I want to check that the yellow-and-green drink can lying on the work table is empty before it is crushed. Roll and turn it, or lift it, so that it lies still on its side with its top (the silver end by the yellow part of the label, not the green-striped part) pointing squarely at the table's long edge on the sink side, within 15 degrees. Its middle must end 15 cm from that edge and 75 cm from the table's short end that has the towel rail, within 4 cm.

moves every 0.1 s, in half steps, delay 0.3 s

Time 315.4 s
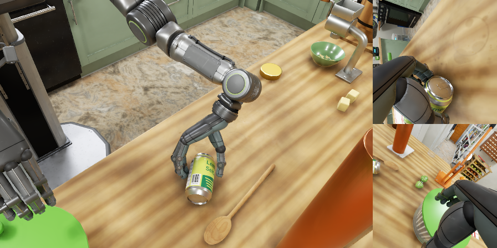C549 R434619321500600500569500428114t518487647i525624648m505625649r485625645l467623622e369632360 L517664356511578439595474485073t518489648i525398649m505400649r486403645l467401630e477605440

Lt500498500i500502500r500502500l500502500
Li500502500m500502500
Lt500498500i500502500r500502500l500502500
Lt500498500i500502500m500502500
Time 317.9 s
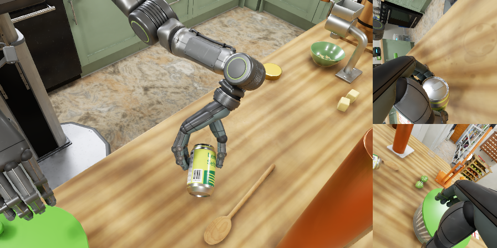C549 R434619321500600500569500428114t518487647i525624648m505625649r485625645l467623622e369632360 L517654357512578439595474485062t518485648i525405649m505404649r486406645l467407630e478606442

L475492498500494500500
L454488493500486500500
L436486491500478500500
L419486488500472502500
L409486485498466502500
L400488482499462504500
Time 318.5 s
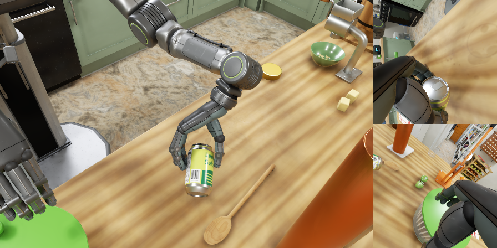C549 R434619321500600500569500428114t518487647i525624648m505625649r485625645l467623622e369632360 L515654356513578439596474488062t518485648i525405649m505405649r486406645l467407630e477610443

L396490481499458504500
L394492481499454504500
L398496481498452502500
L404498482498452502500t501497500
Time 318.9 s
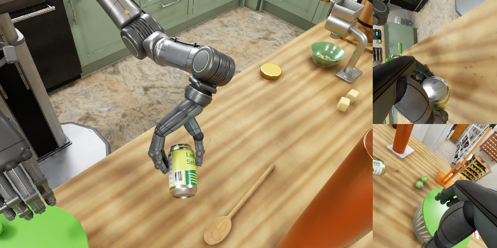C549 R434619321500600500569500428114t518487647i525624648m505625649r485625645l467623622e369632360 L502652354524578443597475505062t518485648i525405649m505405649r486406645l467407630e469624446

L411502483498452502500
L421506485499452504500
L431512486498454502500
L446516488498458502500
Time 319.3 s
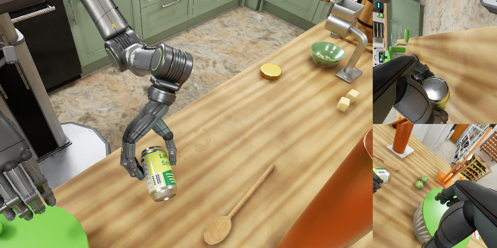C549 R433619321500600500569500428114t518487647i525624648m505625649r485625645l467623622e369632360 L486651351537579450592476531062t518485648i525405649m505404649r486406645l467407630e454637445

L454522491498462502500
L467530495498468502500
L475536496498474500500
L484542498
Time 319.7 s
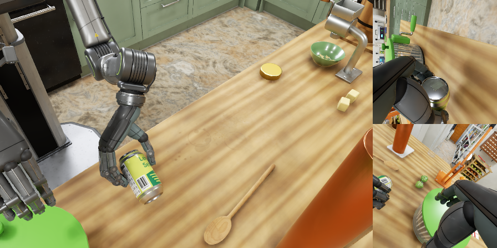C549 R433619321500600500569500428114t518487647i525624648m505625649r485625645l467623622e369632360 L475653348547579461581478554062t519485648i525405649m505405649r486406645l467407630e437644442

L490544499t499498500
L494538501500498500500
L498528502
L498514502
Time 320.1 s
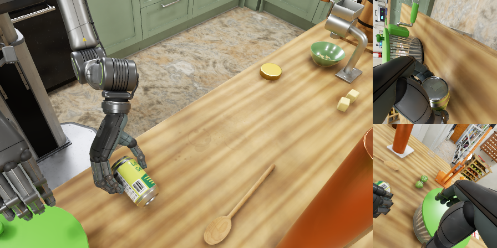C549 R433619321500600500569500428114t518487647i525624648m505625649r485625645l467623622e369632360 L471659348552579469572479567062t519484648i525405649m505404649r486406645l467407630e426648441

hold
hold
hold
hold
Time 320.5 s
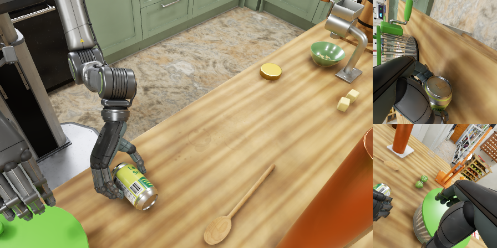C549 R433619321500600500569500428114t518487647i525624648m505625649r485625645l467623622e369632360 L470664347553579469571479567062t519485648i525405649m505405649r486406645l467407630e424650443

hold
L500498502
L502500502
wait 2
L500498502
hold
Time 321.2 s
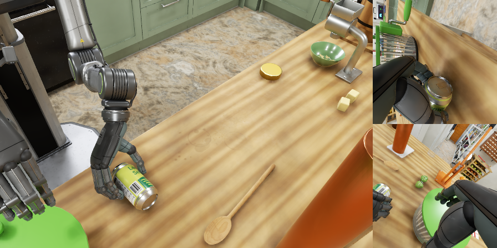C549 R433619321500600500569500428114t518487647i525624648m505625649r485625645l467623622e369632360 L470665347552579469571479567062t518485648i525405649m505405649r486406645l467407630e424650443

hold
Lt500498500m500501500
Lt501500500m500501500
Lt500501500i500499500m500499500r500499500l500499500
hold
Lt500501500i500498500m500498500r500498500l500498500
Lt500502500i500498500r500498500l500498500
Lt500505500i500495500m500495500r500494500l500494500
Lt499506500i500493500m500494500r500492500l500491500
Li500495500l500490500
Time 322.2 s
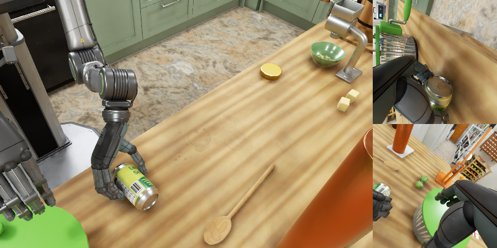C549 R433619321500600500569500428114t518487647i525624648m505625649r485625645l467623622e369632360 L471665347552579469571479567065t519486648i525404649m505403649r485405645l467406630e424650443

hold
hold
Lr500499500
L496492503t500502500i500498500m500497500r500497500l500498499
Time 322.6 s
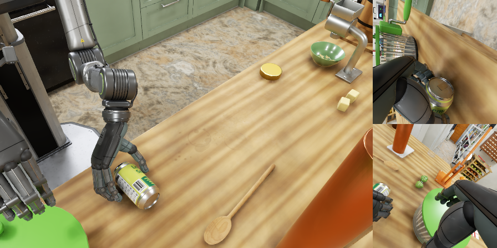C549 R433619321500600500569500428114t518487647i525624648m505625649r485625645l467623622e369632360 L471665347553579469571479567077t518492648i525397649m505397649r485397645l467396630e424650443

L493478505t500504500i500495500m500495500r500495500l500496499
L487458508t500501500i500498500m500498500r500498500l500498499
L481436511t500504500i500496500m500496500r500497500l500497499
L476416514t500502500i500498500m500498500
L472398516t500505500i500495500m500495500r500495500l500496499
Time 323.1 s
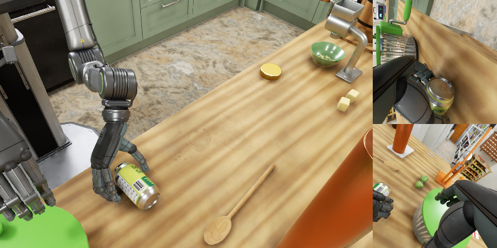C549 R433619321500600500569500428114t518487647i525624648m505625649r485625645l467623622e369632360 L470664348552579469571479567082t518494648i525395649m505394649r485393645l467392629e424650443

L472394518t500502500i500499500m500499500r500499500l501499500
L474398518t500504500i500496500m500496500r500496500l501497499
L480414513t500506500i500494500m500494500r500494500l500495498
L485436510t500509500i500491500m500491500r500491500l500493497
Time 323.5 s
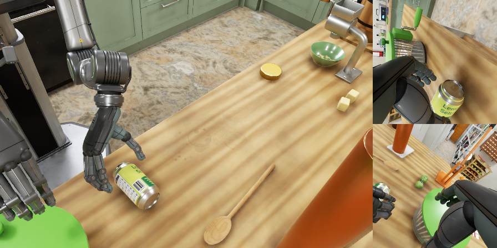C549 R433619321500600500569500428114t518487647i525624648m505625649r485625645l467623622e369632360 L467652349553579469571479567089t518498648i525391649m505390649r485390645l466388628e424648440

L491458507
hold
hold
L498496502
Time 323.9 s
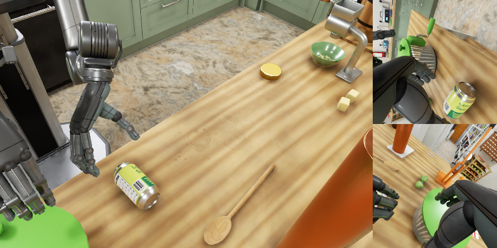C549 R433619321500600500569500428114t518487647i525624648m505625649r485625645l467623622e369632360 L463638352553579469571479567105t518506648i525383649m505383649r485382645l467383625e426643435

hold
hold
hold
hold
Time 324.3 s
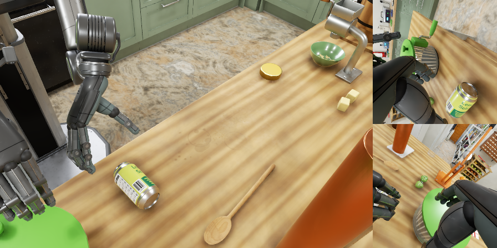C549 R433619321500600500569500428114t518487647i525624648m505625649r485625645l467623622e369632360 L463635352552579469571479567111t518509648i525380649m505380649r485380645l467382625e427642434

hold
hold
hold
hold
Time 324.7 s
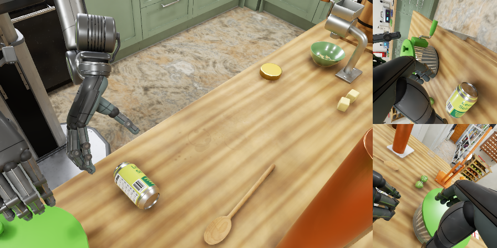C549 R433619321500600500569500428114t518487647i525624648m505625649r485625645l467623622e369632360 L463635352553579469571479567111t518509648i525380649m505380649r485380645l467382625e427642434

hold
hold
hold
hold
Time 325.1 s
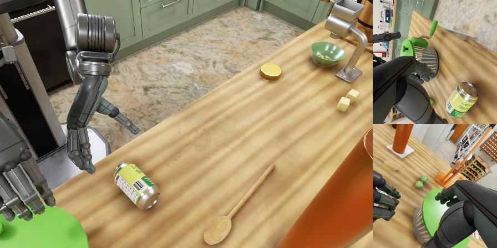C549 R433619321500600500569500428114t518487647i525624648m505625649r485625645l467623622e369632360 L463635352553579469571479567111t518509648i525380649m505380649r485380645l467382625e427642434

done
